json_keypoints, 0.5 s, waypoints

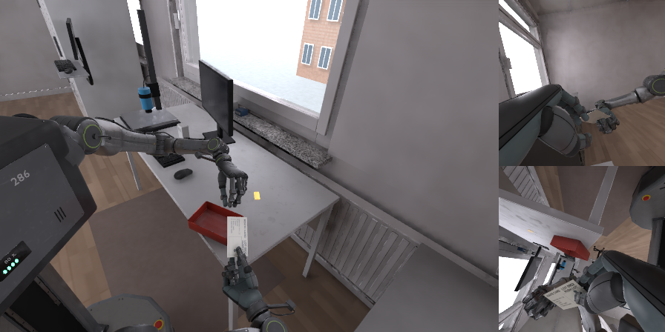R 561 175 151, -34 72 60, -53 38 -76, 0, tips 18 48 147, 28 62 149, 7 62 149, -12 50 67, -26 49 61. L 505 321 224, 9 -67 -74, -69 49 -53, 23, tips 18 -35 148, 28 -75 149, 7 -76 149, -12 -47 78, -25 -46 70. Camera 620 -275 812, -7 82 -57, 99 11 4
{"right": {"points": [601.7, 88.9, 78.4, 566.0, 171.5, 158.4, 555.4, 179.1, 143.3], "thumb": [18.1, 48.3, 147.3], "index": [28.4, 61.8, 149.0], "middle": [7.4, 62.3, 149.1], "ring": [-11.8, 50.3, 67.1], "little": [-25.9, 48.9, 61.1]}, "left": {"points": [495.1, 401.9, 312.8, 490.4, 332.0, 213.1, 520.3, 310.8, 235.8], "thumb": [17.8, -34.8, 147.9], "index": [28.3, -75.1, 149.3], "middle": [7.3, -76.3, 148.9], "ring": [-11.8, -47.5, 78.4], "little": [-25.3, -46.2, 70.5]}}

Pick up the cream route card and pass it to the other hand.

{"right": {"points": [600.7, 88.9, 78.4, 565.4, 170.8, 159.4, 554.4, 178.7, 144.0], "thumb": [19.2, 60.0, 143.1], "index": [26.7, 55.5, 146.5], "middle": [6.9, 56.9, 146.7], "ring": [-12.0, 50.5, 66.7], "little": [-25.4, 48.9, 61.2]}, "left": {"points": [503.7, 393.2, 308.8, 514.9, 307.9, 222.6, 538.2, 290.9, 252.4], "thumb": [17.8, -35.8, 147.9], "index": [28.3, -75.1, 148.3], "middle": [7.3, -75.3, 148.9], "ring": [-11.8, -47.7, 79.1], "little": [-25.3, -46.2, 71.5]}}
